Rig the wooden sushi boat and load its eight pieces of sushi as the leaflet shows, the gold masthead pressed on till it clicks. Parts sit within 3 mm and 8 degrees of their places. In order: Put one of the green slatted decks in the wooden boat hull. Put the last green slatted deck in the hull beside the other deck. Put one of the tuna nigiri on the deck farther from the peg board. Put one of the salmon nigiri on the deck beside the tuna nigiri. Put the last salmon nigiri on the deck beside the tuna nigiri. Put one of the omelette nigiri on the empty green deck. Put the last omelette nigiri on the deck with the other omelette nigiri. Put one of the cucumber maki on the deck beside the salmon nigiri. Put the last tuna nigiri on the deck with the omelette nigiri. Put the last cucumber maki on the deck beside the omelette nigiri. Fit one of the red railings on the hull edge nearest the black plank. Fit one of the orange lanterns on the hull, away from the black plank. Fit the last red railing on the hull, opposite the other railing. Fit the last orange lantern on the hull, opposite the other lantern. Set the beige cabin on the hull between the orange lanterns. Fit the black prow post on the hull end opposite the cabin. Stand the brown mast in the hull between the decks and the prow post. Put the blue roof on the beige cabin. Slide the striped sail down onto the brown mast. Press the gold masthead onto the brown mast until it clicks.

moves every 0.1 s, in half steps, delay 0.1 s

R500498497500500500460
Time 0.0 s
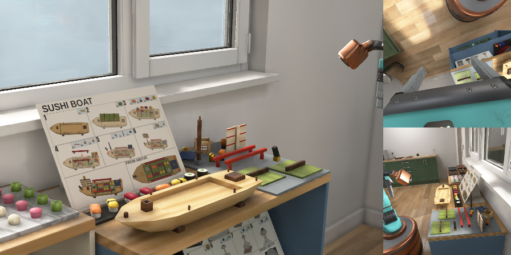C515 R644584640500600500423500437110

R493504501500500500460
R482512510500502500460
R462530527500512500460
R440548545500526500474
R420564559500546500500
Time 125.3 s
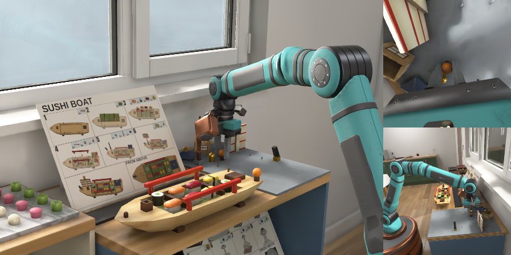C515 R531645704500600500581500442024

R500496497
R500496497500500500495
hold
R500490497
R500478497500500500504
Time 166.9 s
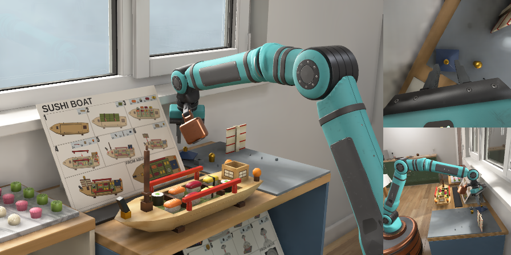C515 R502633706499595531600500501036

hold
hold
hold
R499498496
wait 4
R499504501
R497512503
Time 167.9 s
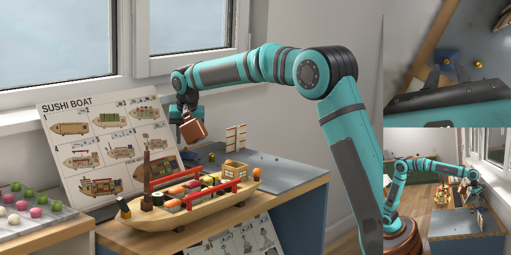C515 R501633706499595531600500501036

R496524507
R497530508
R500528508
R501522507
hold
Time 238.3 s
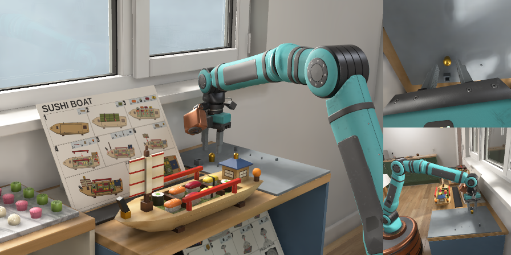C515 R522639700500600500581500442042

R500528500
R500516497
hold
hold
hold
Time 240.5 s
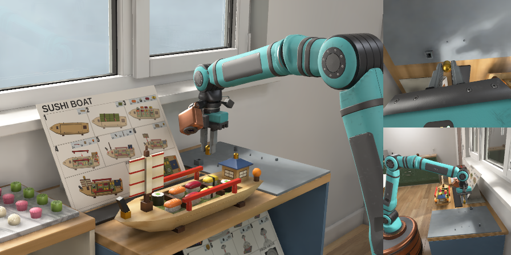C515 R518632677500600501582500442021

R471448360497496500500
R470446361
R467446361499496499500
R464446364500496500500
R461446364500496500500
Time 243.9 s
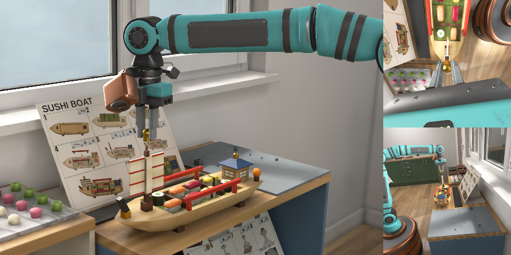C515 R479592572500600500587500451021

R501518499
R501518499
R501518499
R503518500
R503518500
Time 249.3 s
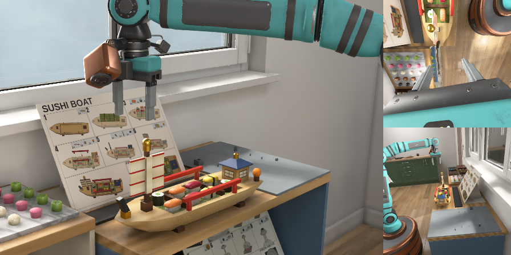C515 R473574549501600501586500449068

R548526543497504503500
R566538561496504504500
R582546577493508504500
R589552584491510506500
R589556587490512507500
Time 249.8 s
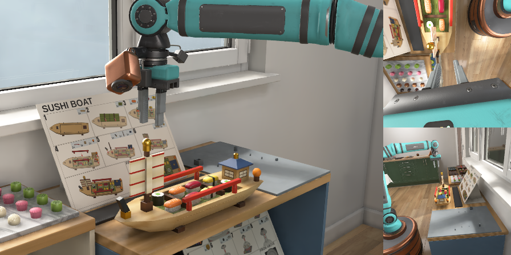C515 R484580559499600497585500447031

R589558587489512508500
R587560588489512508500
R587562588489512508500
R584566591490512510500
R582568591490512510500
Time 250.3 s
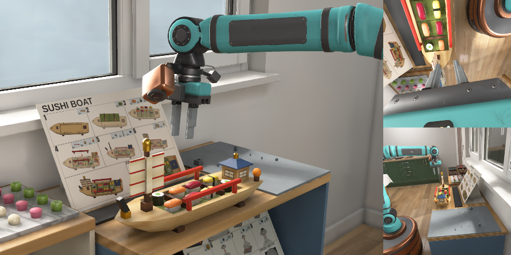C515 R500593577493599489580500440031

R576572591491512508500
R570576591491512508500
R562586585491512508500
R555594578491512508500
R542606560491512508500
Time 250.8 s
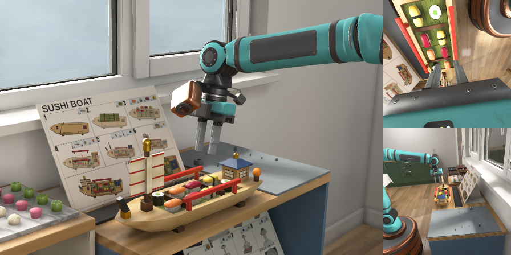C515 R514609595485597483575500434031

R527610541
R514594520497506503500
R503572506
R499542499
hold
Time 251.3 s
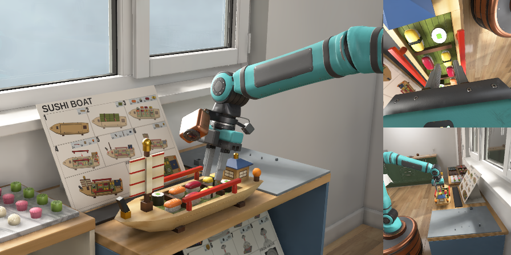C515 R518627602481596480571500430031

hold
hold
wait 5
R499508496
R497518494
R494530491
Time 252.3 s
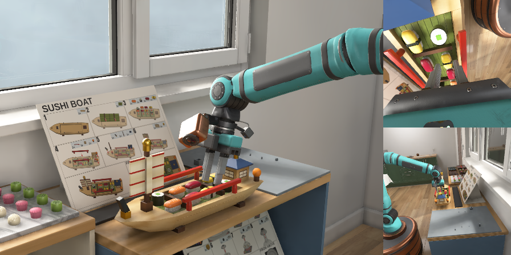C515 R518629601481596481571500430031

R493538490
R494536491
R496530493
hold
R499508499
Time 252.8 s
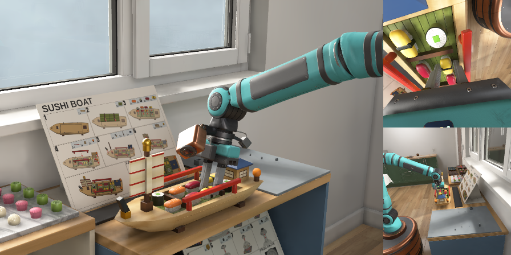C515 R516636600481596481571500430031

hold
hold
R501498499
hold
R501498499499500501497
hold
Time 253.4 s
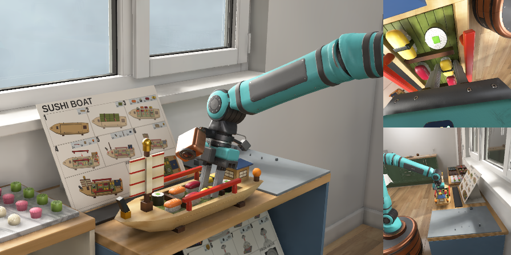C515 R516637600481596481571500430031

R501498499500500500497
hold
R501498499500502500497
hold
R501496499
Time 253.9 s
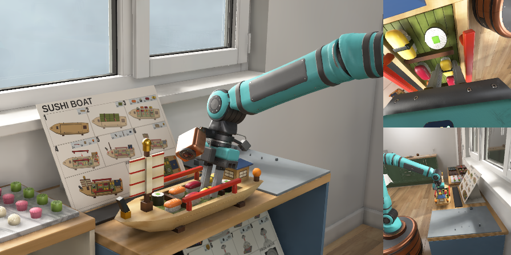C515 R516637600481596480571500430024

R501494499
R501492499
R501492501
hold
R503496503501498501500
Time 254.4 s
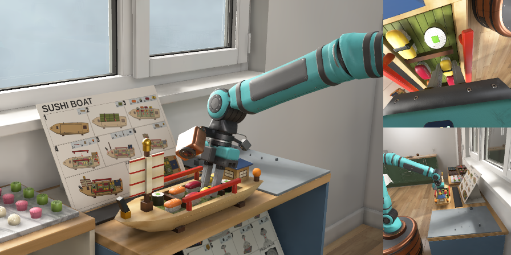C515 R516637600481596480571500429024

R503498503
R504502501
R503504500500500500500
R501504499
hold
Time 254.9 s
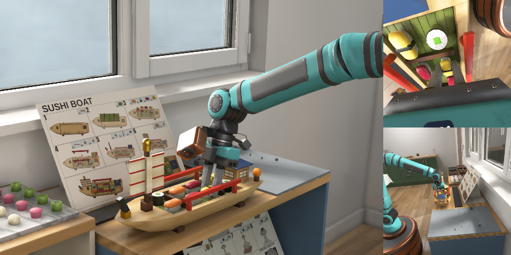C515 R516637600480596480571500430024

hold
hold
R501498499500500500507
hold
hold
hold
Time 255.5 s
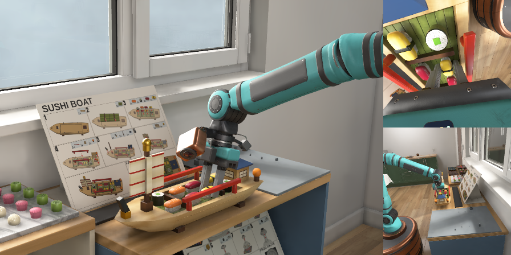C515 R516638600480596480571500430031

R504490501
R506476503
R513450510
R520420517
R531396526
R545384531
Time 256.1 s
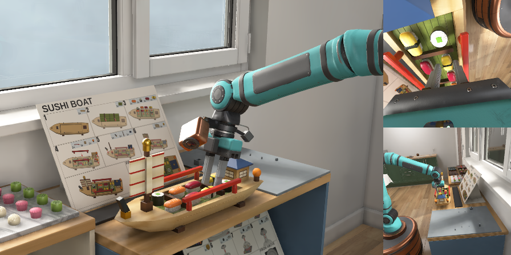C515 R518630602480596480571500430031

R558382538
R570386546
R580394550
R589402553
R593410554
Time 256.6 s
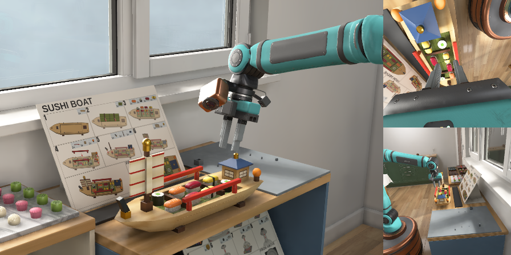C515 R531607611480596480571500430031

R596416554
R586428547
R568444537
R545464523
R524480513
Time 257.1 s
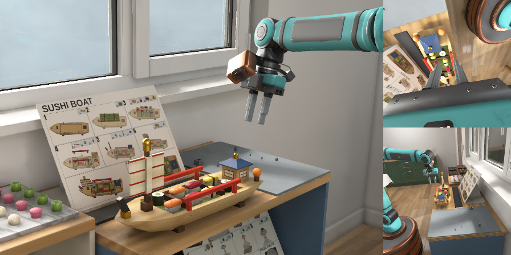C515 R547593621480596480571500430031

hold
hold
R501498499
hold
hold
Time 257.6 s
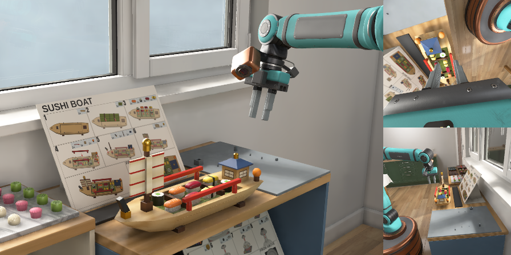C515 R549591622480596480571500430031

hold
hold
hold
hold
hold
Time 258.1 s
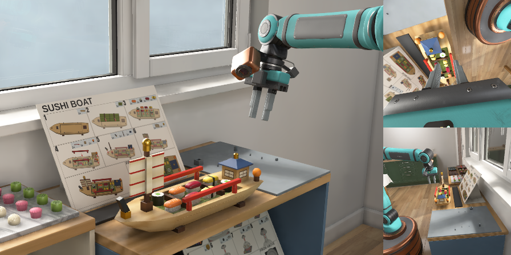C515 R549591622480596480571500430031

done
